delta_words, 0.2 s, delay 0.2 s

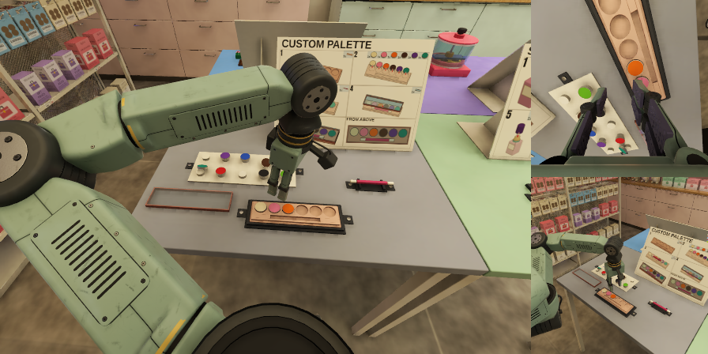R 40 403 359, -8 99 10, -48 5 -87, 40. Camera 472, 0 73 69, 100 0 0

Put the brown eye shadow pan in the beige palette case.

R left 12 up 8 away 33 tipaway 4 cw 17 tipleft 4
